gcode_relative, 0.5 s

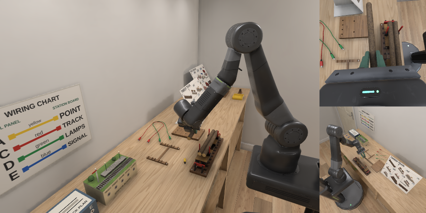R 464 19 142, 2 -59 -80, -100 -5 0, 20. Base. Camera 149 850 651, 49 -79 -38, -86 -51 -6

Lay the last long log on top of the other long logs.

G91 G1 X-76.9 Y31.9 Z-11.4 A0.1 B-0.2 C-2.0 S0.0
